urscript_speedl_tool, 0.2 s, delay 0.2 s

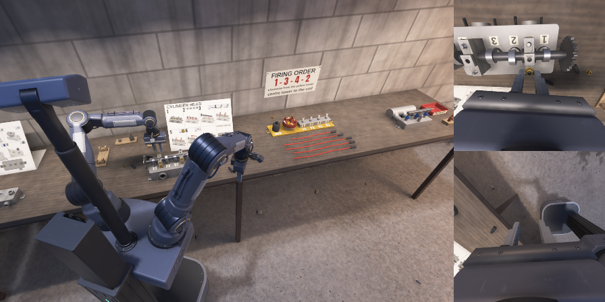R 51 852 746, 0 100 0, -27 0 -96, 40. L -405 898 980, -1 100 0, -99 -1 -12, 21. Base. Camera 1037, -1 68 73, 100 2 0

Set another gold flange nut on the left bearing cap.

speedl(in_tool([0.000, 0.000, 0.000, 0.00, 0.00, 0.00]), a=5) # right
rq_move(163) # right
speedl(in_tool([-0.006, 0.016, -0.113, -0.01, 0.01, -0.10]), a=5) # left
rq_move(206) # left
set_base([0.000, 0.000, 0.00])
